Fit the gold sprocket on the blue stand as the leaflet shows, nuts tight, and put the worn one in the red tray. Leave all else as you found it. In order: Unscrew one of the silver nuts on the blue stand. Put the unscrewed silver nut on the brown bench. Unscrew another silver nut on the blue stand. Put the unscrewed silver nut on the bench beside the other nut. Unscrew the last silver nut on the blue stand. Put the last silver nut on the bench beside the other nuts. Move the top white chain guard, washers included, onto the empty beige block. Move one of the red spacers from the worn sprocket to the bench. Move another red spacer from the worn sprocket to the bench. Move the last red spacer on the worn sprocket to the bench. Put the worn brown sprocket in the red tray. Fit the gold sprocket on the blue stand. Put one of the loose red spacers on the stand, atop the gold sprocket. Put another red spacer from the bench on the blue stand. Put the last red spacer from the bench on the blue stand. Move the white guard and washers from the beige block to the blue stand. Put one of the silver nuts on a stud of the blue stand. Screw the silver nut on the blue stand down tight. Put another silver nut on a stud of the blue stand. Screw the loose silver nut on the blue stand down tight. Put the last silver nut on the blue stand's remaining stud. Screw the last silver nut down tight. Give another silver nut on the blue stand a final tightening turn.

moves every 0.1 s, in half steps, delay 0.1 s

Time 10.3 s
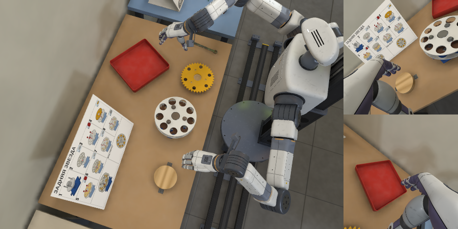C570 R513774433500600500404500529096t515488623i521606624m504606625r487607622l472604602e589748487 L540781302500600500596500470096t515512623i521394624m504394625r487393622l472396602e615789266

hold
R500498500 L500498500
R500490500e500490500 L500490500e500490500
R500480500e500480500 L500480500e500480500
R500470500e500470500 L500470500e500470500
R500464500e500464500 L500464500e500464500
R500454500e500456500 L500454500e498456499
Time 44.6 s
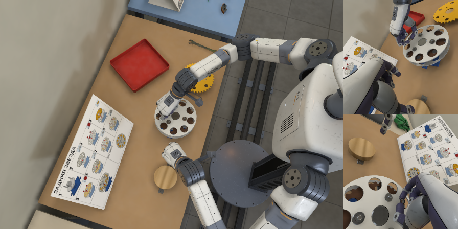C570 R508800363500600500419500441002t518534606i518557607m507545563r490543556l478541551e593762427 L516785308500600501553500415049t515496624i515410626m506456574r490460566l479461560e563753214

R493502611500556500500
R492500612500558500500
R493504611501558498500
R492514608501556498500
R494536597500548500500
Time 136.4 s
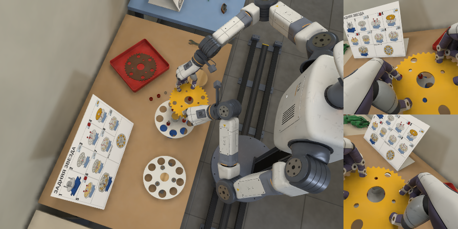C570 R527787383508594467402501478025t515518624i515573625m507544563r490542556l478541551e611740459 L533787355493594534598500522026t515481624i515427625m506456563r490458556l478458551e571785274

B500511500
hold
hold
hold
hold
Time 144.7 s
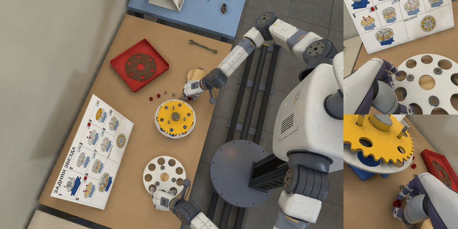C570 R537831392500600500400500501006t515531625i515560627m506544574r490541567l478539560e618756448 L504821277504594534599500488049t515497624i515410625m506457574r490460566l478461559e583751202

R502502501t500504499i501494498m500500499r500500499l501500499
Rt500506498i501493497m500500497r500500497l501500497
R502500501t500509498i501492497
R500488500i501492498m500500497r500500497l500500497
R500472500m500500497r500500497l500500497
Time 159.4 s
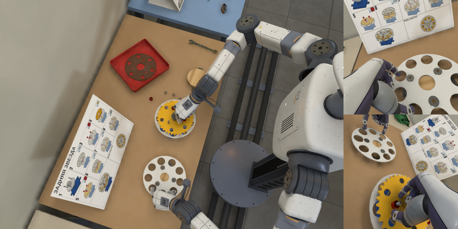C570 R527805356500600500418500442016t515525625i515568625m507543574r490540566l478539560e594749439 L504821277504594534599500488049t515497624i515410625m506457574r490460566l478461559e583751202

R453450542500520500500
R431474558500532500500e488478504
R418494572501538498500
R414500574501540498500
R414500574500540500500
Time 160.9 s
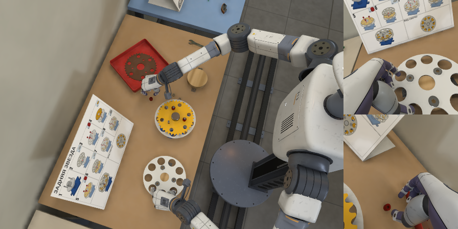C570 R487820392501600500400501501016t515525625i515568625m507543574r490540566l478539560e583752427 L504821277504594534599500488049t515497624i515410625m506457574r490460566l478461559e583751202

R501520498
hold
hold
hold
R500512500
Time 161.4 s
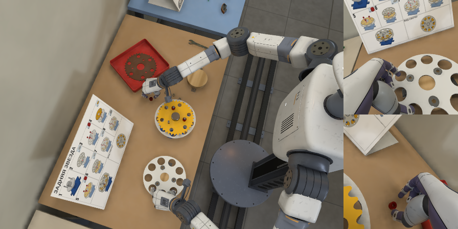C570 R487826392500600500400500501016t515525625i515568625m507543574r490540566l478539560e583754425 L504821277504594534599500488049t515497624i515410625m506457574r490460566l478461559e583751202

R500524500
R500528500
R500522500
R500512500
hold
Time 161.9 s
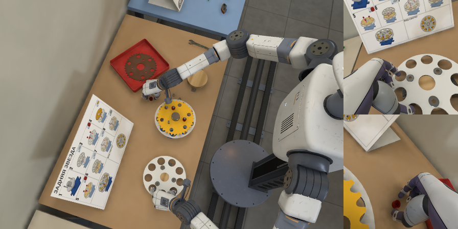C570 R487831392500600500400500501016t515525625i515568625m507543574r490540566l478539560e583756423 L504821277504594534599500488049t515497624i515410625m506457574r490460566l478461559e583751202

hold
Rt500506500i500496500
hold
Rt500506500i500496500
Rt500505500i500496500
Rt500505500i500496500
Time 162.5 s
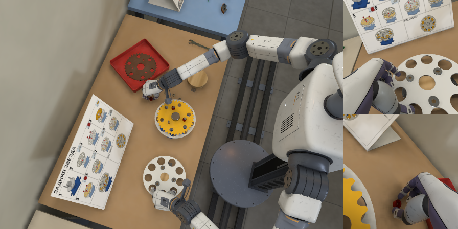C570 R487831392500600500400500501008t515531625i515565625m507543574r490540566l478539560e583756423 L504821277504594534599500488049t515497624i515410625m506457574r490460566l478461559e583751202

Rt500505500i500495500
Rt500502499i500498499
Rt501506498i501494498m500500498r500500498l501500498
R500500500m500500497r500500497l501500497
R500490500t501507498i501494499m500500497
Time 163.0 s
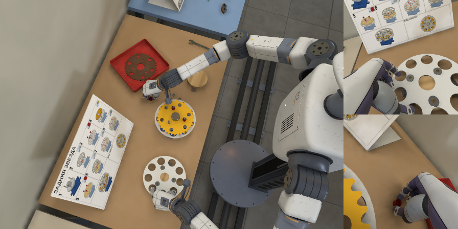C570 R487831392500600500400500501004t515533625i515562625m507543573r490540566l479539560e583756423 L504821277504594534599500488049t515497624i515410625m506457574r490460566l478461559e583751202

R500476500m500500497r500500497l500500497
R500458500t500506498m500500497r500500497
R500444500m500500497l500501498
R498422499
R500408500m500501498r500501498l500501498e497460531
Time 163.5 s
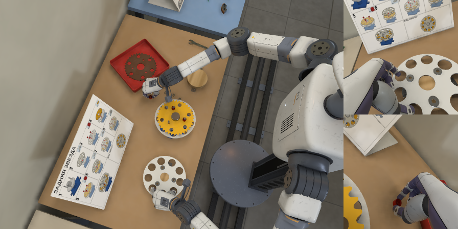C570 R487823392500600500400500501003t515534624i515562626m507544568r490540561l479539555e584753426 L504821277504594534599500488049t515497624i515410625m506457574r490460566l478461559e583751202

R502400497e495454530
R507400488
R521422462498502499500
R535446437498506499500
R545474420501510498500
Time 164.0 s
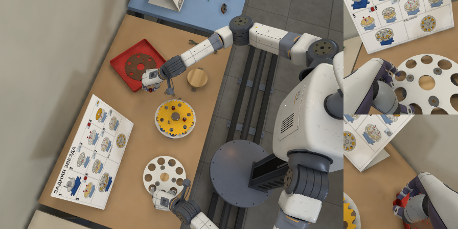C570 R489800388500600500400500502004t515534624i516562626m507545567r490541559l478540553e584744433 L504821277504594534599500488049t515497624i515410625m506457574r490460566l478461559e583751202

R549492410501512498500
R551504409500512500500
R551506409500512500500e484522464
R547506416500512500500e481518462
R543504423498510499500
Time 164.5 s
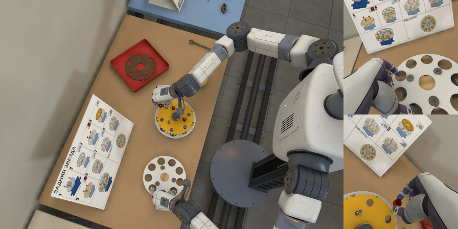C570 R501797366500600500401499512004t515534624i516562626m507545567r490541559l478540553e581749427 L504821277504594534599500488049t515497624i515410625m506457574r490460566l478461559e583751202

R533504438499508497500
R524502458501506498500
R511502479
R504502493
R500500500
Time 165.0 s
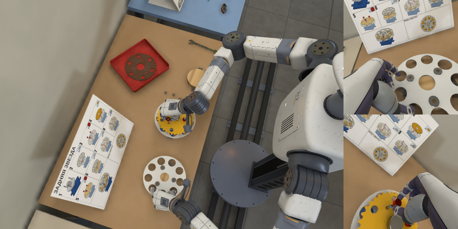C570 R509797352500600500402500519004t515534624i516562626m507545567r490541559l478540553e578753419 L504821277504594534599500488049t515497624i515410625m506457574r490460566l478461559e583751202

hold
hold
R501512498508500498500
R502522497514500497500
R502520497511500497500
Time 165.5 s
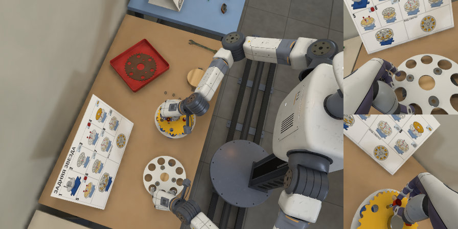C570 R509800352501600505402500519004t515534624i516562626m507545567r490541559l478540553e577753417 L504821277504594534599500488049t515497624i515410625m506457574r490460566l478461559e583751202

R500512500506500499500
R500508500t500505499i501493498r500501500
R500506500
R500506500
R500506500
